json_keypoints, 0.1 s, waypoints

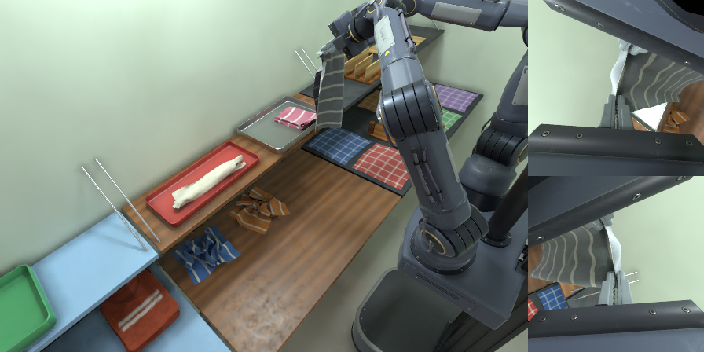R 579 -76 655, 81 12 -57, 59 -13 80, 4. L 576 10 657, 81 -10 -58, -59 -15 -80, 2. Base. Camera 45 778 1013, 56 -47 -69, -71 -70 -10
{"right": {"points": [481.6, -90.3, 724.3, 571.9, -74.5, 645.9, 585.8, -77.7, 664.9]}, "left": {"points": [478.5, 21.2, 726.8, 569.3, 7.9, 648.6, 582.3, 11.3, 666.4]}, "base": [0.0, 0.0, 0.000]}

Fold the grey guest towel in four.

{"right": {"points": [482.5, -89.8, 724.9, 574.4, -74.8, 648.4, 587.1, -77.9, 666.3]}, "left": {"points": [479.0, 20.0, 726.8, 571.7, 7.7, 650.8, 583.8, 10.9, 668.1]}, "base": [0.1, -0.8, 0.000]}
